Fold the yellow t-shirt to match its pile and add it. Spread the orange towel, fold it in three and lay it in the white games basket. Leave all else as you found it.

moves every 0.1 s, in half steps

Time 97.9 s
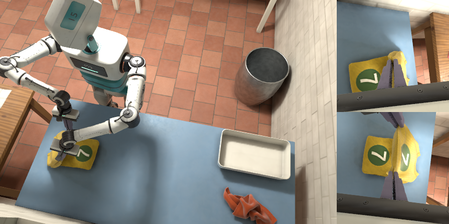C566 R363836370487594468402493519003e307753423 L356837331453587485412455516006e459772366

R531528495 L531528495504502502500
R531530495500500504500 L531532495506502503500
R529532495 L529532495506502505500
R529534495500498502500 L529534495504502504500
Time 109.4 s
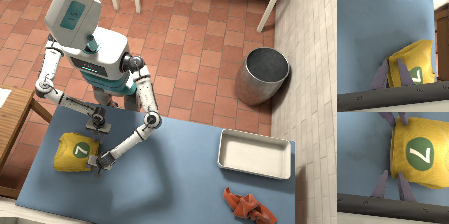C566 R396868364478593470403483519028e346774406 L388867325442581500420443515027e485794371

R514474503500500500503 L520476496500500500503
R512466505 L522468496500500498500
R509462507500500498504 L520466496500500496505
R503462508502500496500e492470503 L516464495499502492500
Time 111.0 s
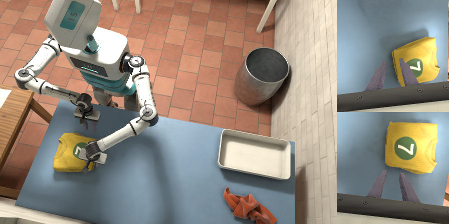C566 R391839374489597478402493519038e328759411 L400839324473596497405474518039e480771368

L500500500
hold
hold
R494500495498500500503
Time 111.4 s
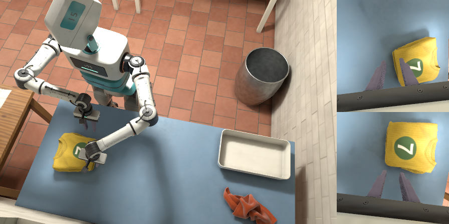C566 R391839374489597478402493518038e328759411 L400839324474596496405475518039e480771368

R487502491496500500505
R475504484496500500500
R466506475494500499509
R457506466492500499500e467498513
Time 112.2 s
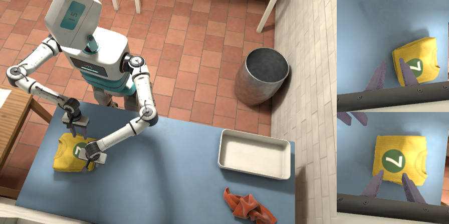C566 R377841363490595469402496519055e316760415 L400839324473596496405474518039e480771368

R456510456490500499503
R460510456490500499500
R462510454490500499503
R464508453490500499500
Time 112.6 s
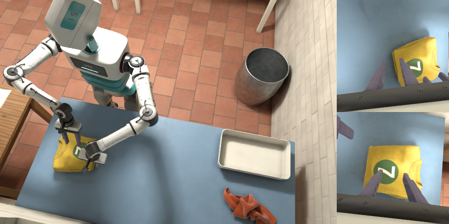C566 R367843353492592462402499519061e310764417 L400839324473596496405474518039e480771368

R466508453490500499500e489506505
R464510451492500501500
R465510447492500503500
R467512447492500501500
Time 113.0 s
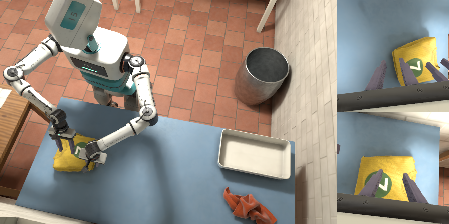C566 R360845342492590457402500519060e309766417 L400839324473596496405474518039e480772368

R467510445492500501500
R465510445492500501500
R469512443490500501500e509514493
R471514443490500501500
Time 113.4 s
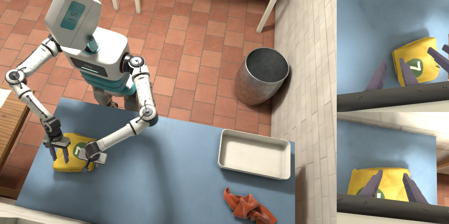C566 R352848330491587451402500519060e310770416 L400839324473596496405474518039e480772368

R473514445492500501500
R477516448492500501500
R481518448492500503500
R484520452492500501500
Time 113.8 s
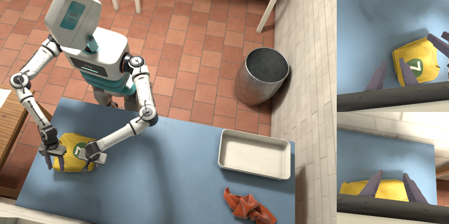C566 R346852316489583446402500519060e314776414 L400839324473596496405475518039e480771368

R490526455494500501500
R490536455
R492546459
R495552471e541536488
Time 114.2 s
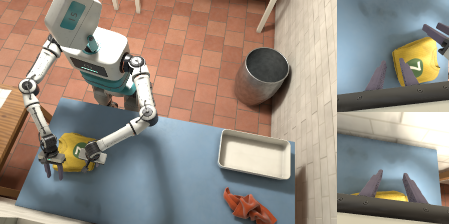C566 R344858307489582444402500519060e322784411 L400839324473596496405475518039e480771368

R497554486
R500548500498500500500
R503542512
R503530514
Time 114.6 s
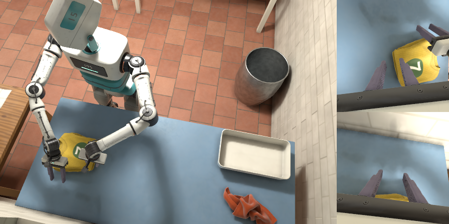C566 R344871306489582444402500519060e326790410 L400839324473596496405474518039e480771368

R503518512
R501508508
R501504508
R503500512
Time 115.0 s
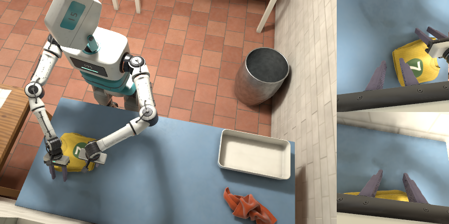C566 R344873308489582443402500519060e324791411 L400839324473596496405474518039e480771368

R505498516
R502498520
R504500522
R504500524
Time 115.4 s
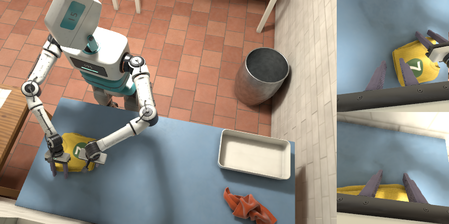C566 R345873312489582443402500519060e320789412 L400839324473596496405474518039e480771368

R504498524e481482506
R504498524
R506496523
R506496525
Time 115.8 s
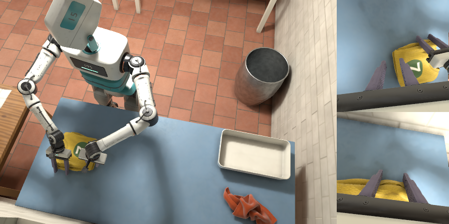C566 R346873317489582443402500519060e316786413 L400839324473596496405474518039e480771368

R506492525
R506492523
R504494520
R504496520
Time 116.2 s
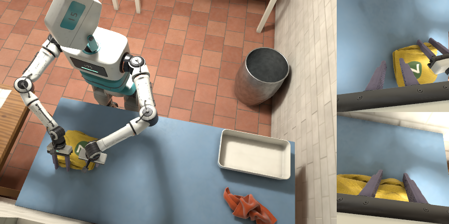C566 R347871322489582443402500519060e312784415 L400839324473596496405474518039e480771368

R504498518
R503498514
R501500508
R502500504
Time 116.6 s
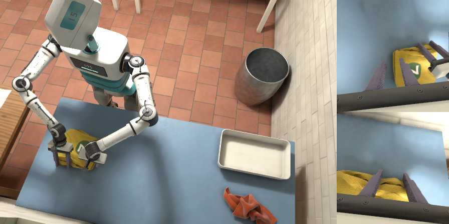C566 R347870326489582443402500519060e311784416 L400839324473596496405474518039e480771368

hold
hold
hold
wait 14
R499500492
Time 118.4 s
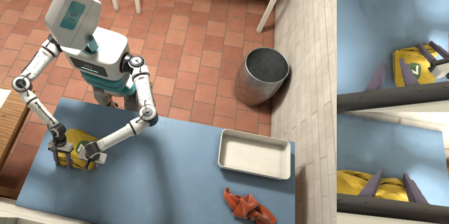C566 R348870326489582443402500519060e311784416 L400839324473596496405474518039e480771368

R496500482
R495500467
R492496459e528502484
R492484459
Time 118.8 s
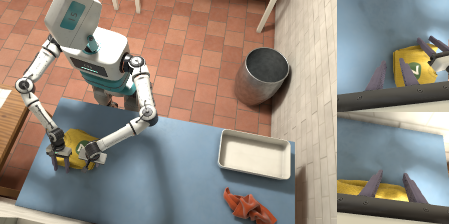C566 R347870320489582444402500519060e314785414 L400839324473596496405475518039e480772368

R493468465500500500500
R496452476
R495438487502500500500
R499432506506500499500
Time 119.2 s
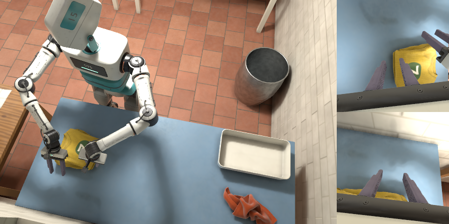C566 R345860314489582444402500519060e316781413 L400839324473596496405474518039e480772368

R504436522508500499500e487454505
R507444535508500499500
R508456543510500499500
R508476547512500497500
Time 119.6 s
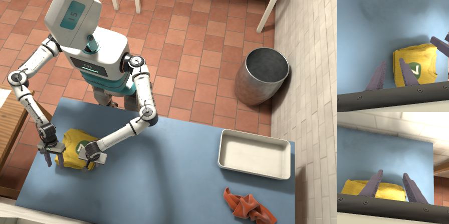C566 R347847322490586451402500518060e312772415 L400839324473596496405474518039e480771368

R510490549512500497500
R511500553512500497500
R513502559514500497500e485486511
R512502563514500497500e485482513
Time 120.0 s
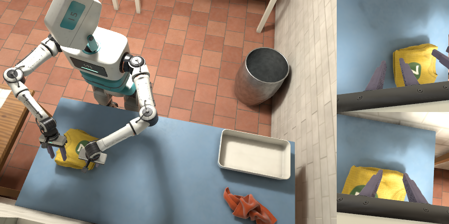C566 R350847335492591459402500518060e308768418 L400839324473596497405474518039e480771368

R512502567514500497500
R512502569514500497500
R514502570514500497500
R516502570516500497500
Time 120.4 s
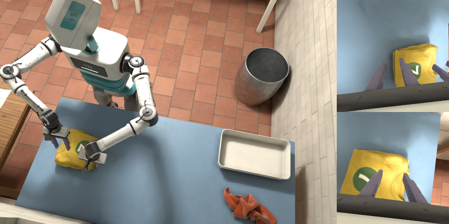C566 R352847350494595469402500518060e303766421 L400839324473596496405474518039e480772368

R514502568516500497500e489486511
R512502567514500497500e489486511
R512502565514500497500
R512506563514500497500
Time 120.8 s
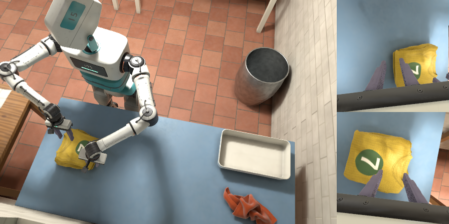C566 R355848365496598479402500518060e301764424 L400839324473596496405474518039e480771368

R514510564516500497500
R512512563516500497500
R512514563514500497500
R512518563514500497500
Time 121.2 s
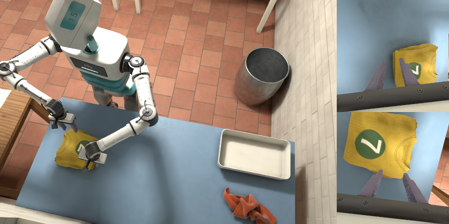C566 R357850377498599488402500518060e298765425 L400839324473596497405474518039e480772368

R512520561514500497500e491508505
R511520555514500497500e494506503
R510516547512500497500e494506503
R507512535508500499500e500504500
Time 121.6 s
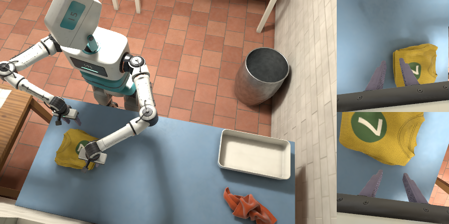C566 R360854390500600499402500518060e297767426 L400839324473596496405474518039e480771368

R504508520504500498500
hold
R500500502
hold
hold
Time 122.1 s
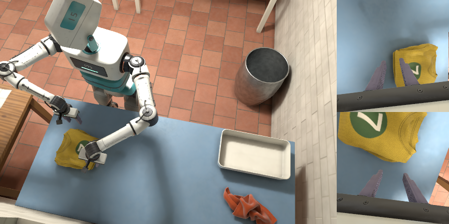C566 R360855392500600500402500518060e296767427 L400839324473596496405474518039e480772368

R502506498
R504512498
R508522499
R512530497
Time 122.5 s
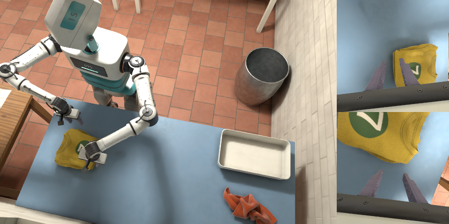C566 R362859392500600500402500518060e297769425 L400839324473596496405474518039e480771368

R513540495
R511544495500502502500
R504546496
R500546498500500500500
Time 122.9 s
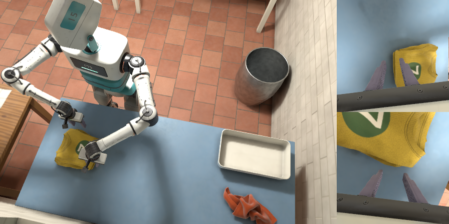C566 R363868391499600500402499519060e301774422 L400839324473596496405474518039e480771368

R500542498e507518495
R500538498
R500526496
R498516498
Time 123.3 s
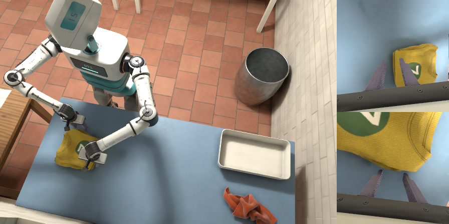C566 R363876390500600500402499519060e302778421 L400839324473596496405474518039e480772368

R498506498
R499500494
R499498488
R498498482
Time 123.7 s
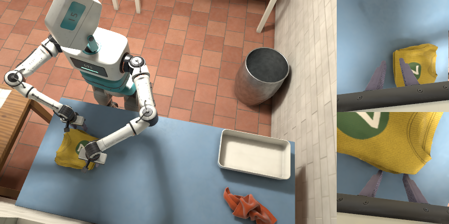C566 R363876388500600500402500519060e302779421 L400839324473596496405474518039e480772368

R496498478
R494496477
R494490477
R496486478
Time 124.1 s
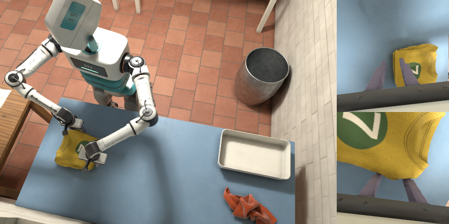C566 R362874383500600501402500519060e303779420 L400839324473596496405474518039e480772368

R496486478
R496490478
R496494480
R496496480
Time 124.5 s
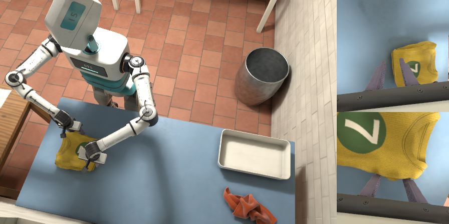C566 R361872379500600501402500519060e304778420 L400839324473596496405474518039e480772368

R497498486
R499500492
hold
R500500498
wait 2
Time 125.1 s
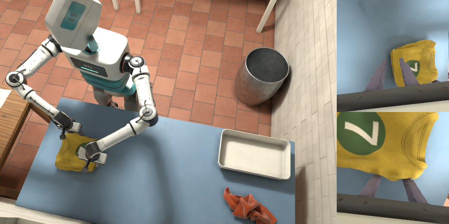C566 R361872377500600500402500519060e304779419 L400839324473596496405474518039e480772368

R502500504
R503500512498500500500
R506498527e491492505
R507494535e491488507
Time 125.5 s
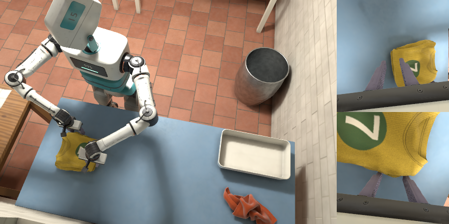C566 R361872380500600500402500519060e303778420 L400839324473596497405474518039e480771368

R505486531e493486505
R504478524e491482507
R505460516
R503450510
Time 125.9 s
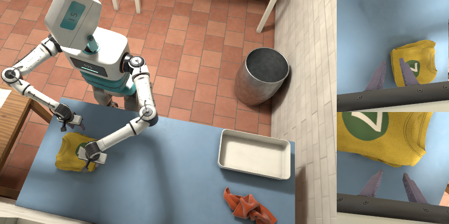C566 R363865386500600499402500519060e301773422 L400839324473596496405474518039e480772368

R500446504498500500500
R498448500496500502500
R497450494492500501500
R497452490490500501500
